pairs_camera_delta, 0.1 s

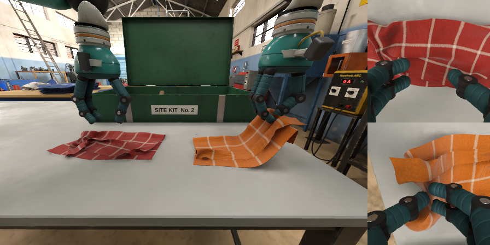R 192 -16 286, 0 94 34, -100 -2 5, 0, tips 0 -7 143, 12 8 144, -12 8 145. L -187 -15 317, -4 94 33, 100 6 -6, 43, tips 0 31 146, 12 -30 147, -12 -29 147. Base. Head 0 20. Camera 171, 0 -94 -34

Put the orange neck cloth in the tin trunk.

R: position x=+0 y=+0 z=+0 thumb thumb_x=+0 thumb_y=+6 thumb_z=-3 index index_x=+0 index_y=-5 index_z=-2 middle middle_x=+0 middle_y=-6 middle_z=-2 | L: position x=+36 y=+3 z=-2 rotation rx=+0.5 ry=+0.6 rz=+0.2 grip=+1 thumb thumb_x=+0 thumb_y=+0 thumb_z=+0 middle middle_x=+0 middle_y=-1 middle_z=+0 | base forward=+0 left=+0 turn_left=+0.0 | head pan=+0.1 tilt=+0.1
